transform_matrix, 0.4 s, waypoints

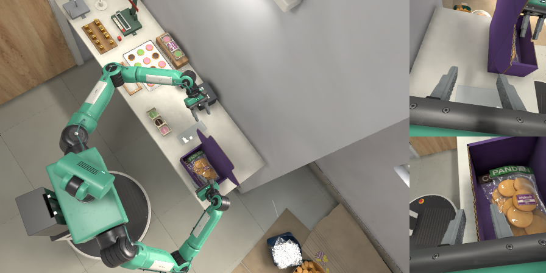R 532 -104 71, -15 75 -64, 98 18 -1, 40. L 678 171 197, 11 -76 -64, -99 -16 2, 63. Base. Camera 222 -253 1762, 25 19 -95, 89 -43 15
right matrix: -0.111 0.983 -0.147 0.532 0.635 0.184 0.750 -0.104 0.765 -0.010 -0.645 0.071; gripper: 0.040
left matrix: 0.114 -0.987 0.109 0.678 -0.630 -0.157 -0.760 0.171 0.768 0.018 -0.640 0.197; gripper: 0.063
base: 0.000 0.000 0.000

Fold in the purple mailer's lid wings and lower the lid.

right matrix: -0.111 0.983 -0.149 0.532 0.635 0.185 0.750 -0.104 0.765 -0.012 -0.644 0.072; gripper: 0.000
